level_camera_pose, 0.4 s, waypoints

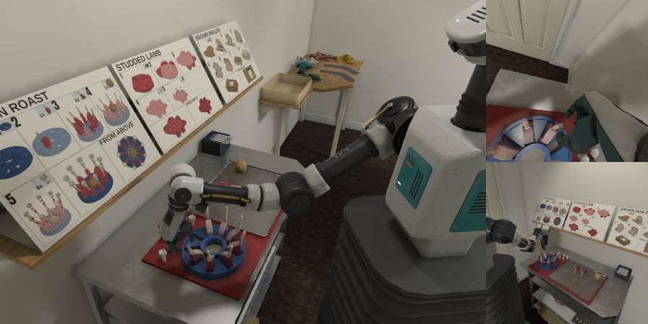R -154 747 686, 31 93 21, -69 37 -62, 17, tips 15 24 125, 15 70 126, 7 43 73, -10 41 65, -22 40 58. Base. Camera 884, 2 54 84, 100 -3 0
R462687422531593521431537438017t500500500i500500500m500500500r500500500l500500500 B500500500

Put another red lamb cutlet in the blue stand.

R464677428535593513417537459018m500501501r500499501l500500501
